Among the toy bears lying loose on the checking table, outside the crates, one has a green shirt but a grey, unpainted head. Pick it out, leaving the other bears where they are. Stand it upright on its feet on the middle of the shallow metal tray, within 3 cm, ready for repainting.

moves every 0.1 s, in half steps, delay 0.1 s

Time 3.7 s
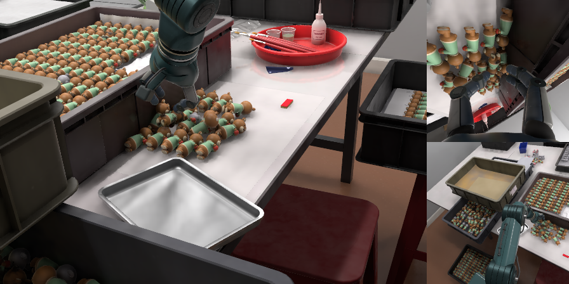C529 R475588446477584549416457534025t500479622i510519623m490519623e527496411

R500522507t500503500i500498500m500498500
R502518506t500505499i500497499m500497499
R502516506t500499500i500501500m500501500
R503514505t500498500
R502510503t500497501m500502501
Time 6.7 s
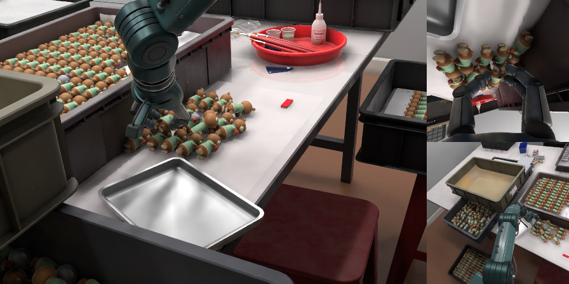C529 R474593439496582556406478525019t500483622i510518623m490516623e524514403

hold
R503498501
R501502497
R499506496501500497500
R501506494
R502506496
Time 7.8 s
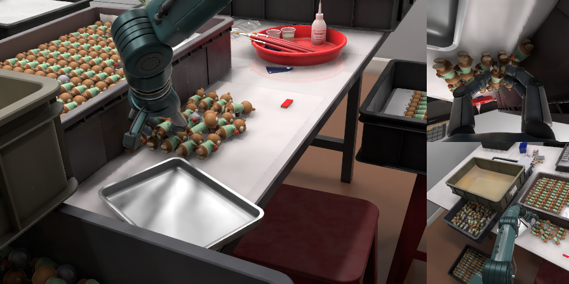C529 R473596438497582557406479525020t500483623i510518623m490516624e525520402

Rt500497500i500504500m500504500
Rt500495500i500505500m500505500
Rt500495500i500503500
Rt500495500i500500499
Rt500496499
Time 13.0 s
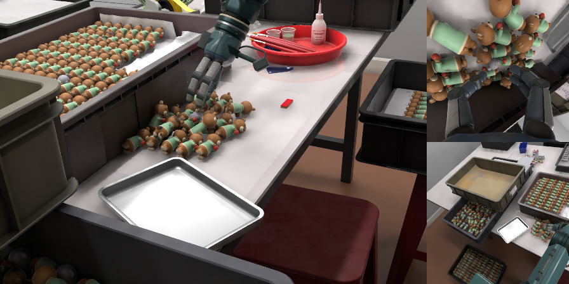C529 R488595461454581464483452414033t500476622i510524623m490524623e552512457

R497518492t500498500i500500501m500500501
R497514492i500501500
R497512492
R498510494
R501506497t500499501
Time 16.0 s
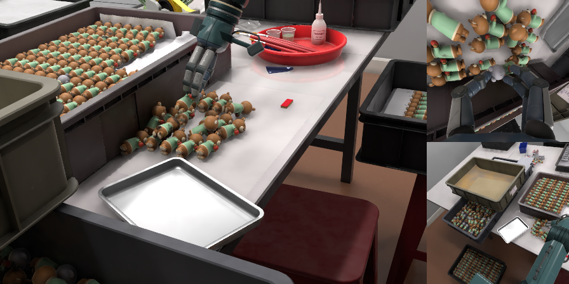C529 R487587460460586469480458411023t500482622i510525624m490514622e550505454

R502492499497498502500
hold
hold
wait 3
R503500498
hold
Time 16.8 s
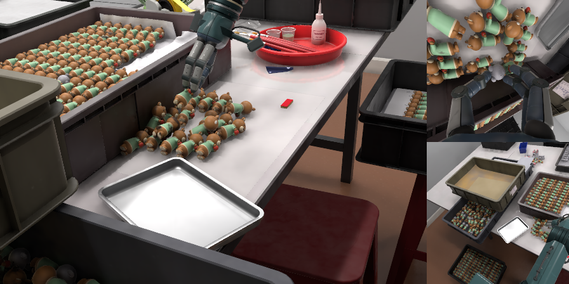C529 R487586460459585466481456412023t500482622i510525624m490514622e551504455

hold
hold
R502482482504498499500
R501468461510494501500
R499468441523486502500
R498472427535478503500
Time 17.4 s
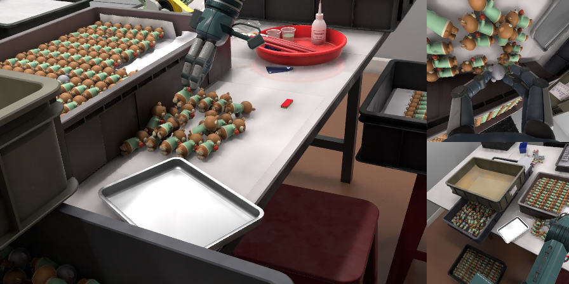C529 R486583456459586468483459410023t500482622i510525624m490514622e551499452

R499480429543472503500
R499488436544470502500
R497492442544470502500
R498494446545472504500i500489497m500497499e459452424
R499494455538476503500t500507498e451456427
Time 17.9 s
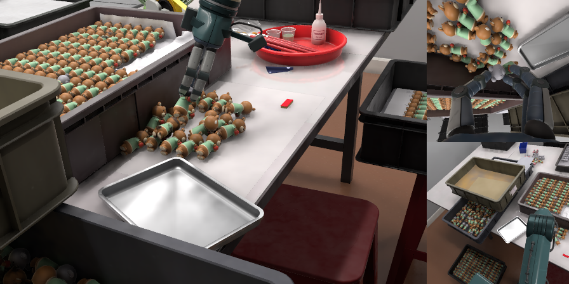C529 R486578438462592493508496400023t500482622i510525624m490514622e547485434

R501496461527480501500t500508497i500488496m500496498
R502498467524484501500t500510497i500487496m500495498
R502498467528484503500i500486496m500495498
R504500455535478503500e474496417
R505500446543474503500e481504417
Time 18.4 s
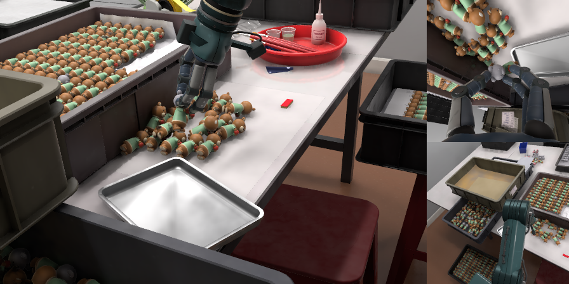C529 R484577427458590512527526407022t500482622i510525623m490514622e537476414

R506502448547472502500
R505504446547472502500
R504504445547470502500
R502504441548470504500
R499506433547470505500t500508498i500488497m500497500
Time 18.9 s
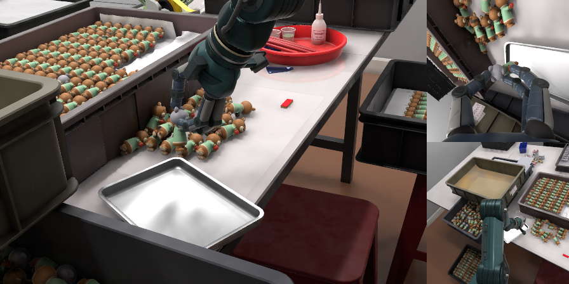C529 R485578412448578536548561437022t500482622i510525623m490514622e532479392

R500514428543474503500t500506498i500489497m500499500
R500524428531482503500
R499532436518488502500m500498499
R501536461i500490497
R503534486
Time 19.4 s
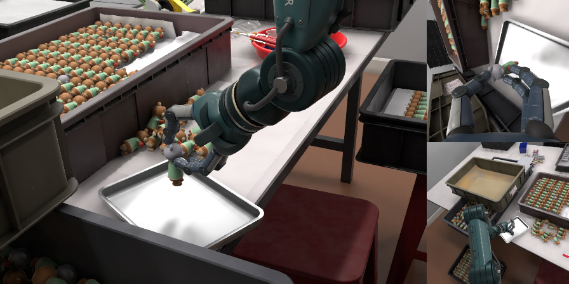C529 R484583394437562547556578472023t500482622i510525623m490514622e529491370

R502526499
R503518501
R503510501
R503506501
R503506501
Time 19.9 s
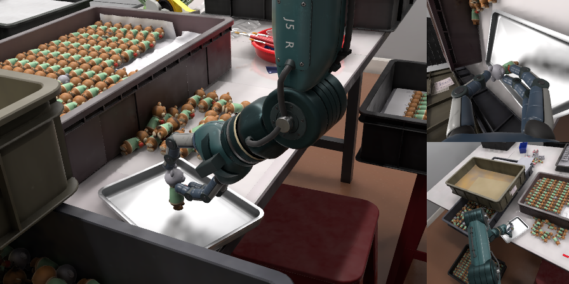C529 R484590392437562547556578473023t500482622i510525623m490514622e528498368

R501504502
hold
hold
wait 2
R504498502
hold
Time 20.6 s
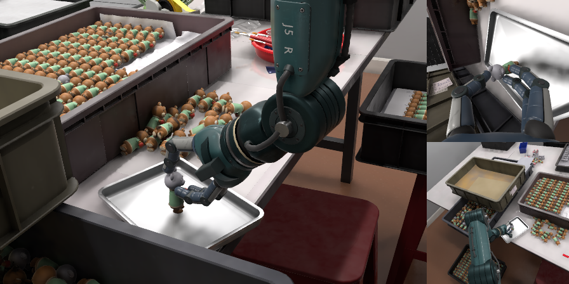C529 R484591392437562547556578473023t500482622i510525623m490514622e528499368

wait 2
R503500501t500505498i500492498
Rt500502500i500497500m500499500
Rt500499500i500501500m500501500
Rt500498500i500502500m500502500
Rt500497500i500504500m500504500
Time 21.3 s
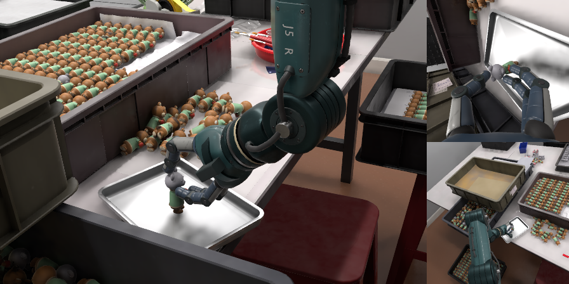C529 R484591392437562547556578473024t500481622i510525623m490514622e528499368

Rt500496500i500505500m500505500
Rt500487500i500512500m500516501
Rt500486500m500517501
Ri500506500
Ri500499500
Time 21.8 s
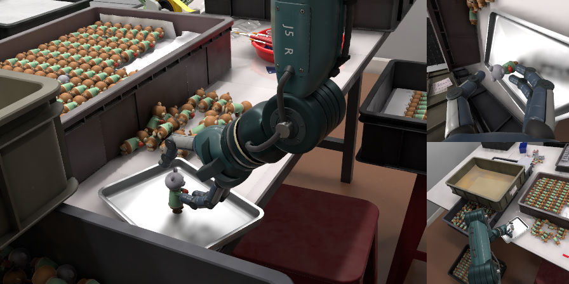C529 R484591392437562547556578473047t500470622i510536623m490527623e528499368

hold
Ri500498500m500502500
hold
R509492496
R517486489
R519482482
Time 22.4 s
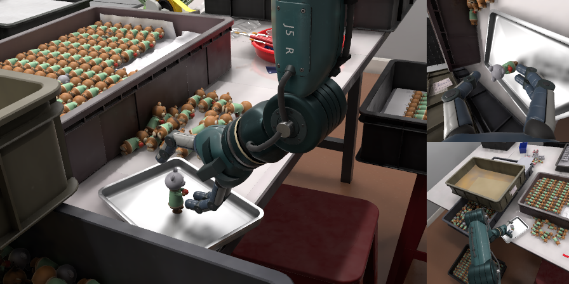C529 R484591392437562547556578472056t500465622i510535623m490535623e528499367

R524476479t500496500i500504500m500504500
R531462475t500493500i500506500m500507500
R534446472i500506500
R536432474
R532426476
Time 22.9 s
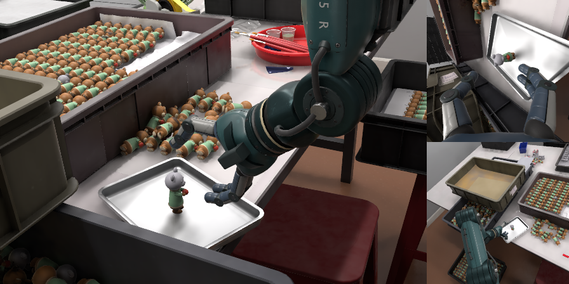C529 R492582385437562547556578472066t500459622i510540623m490540623e533489361

R527436482
R519452490
R511474495
hold
hold
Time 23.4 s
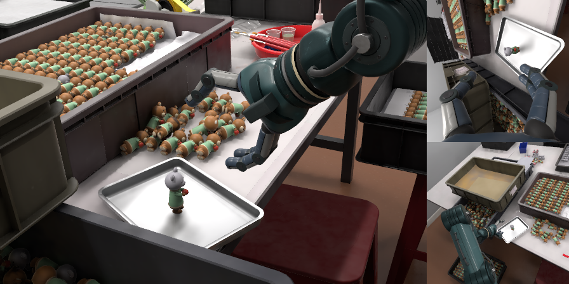C529 R498568381437562547556578472069t500458622i510541623m490541623e542475359

R501498502
hold
hold
hold
hold
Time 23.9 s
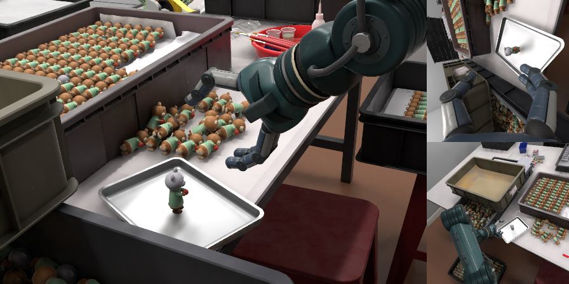C529 R497567381437562547556578473069t500458622i510541623m490541623e542475358

hold
hold
hold
hold
hold
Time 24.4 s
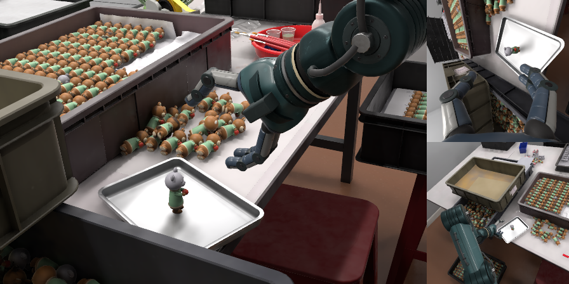C529 R497567381437562547556578473069t500458622i510541623m490541623e542475358

done
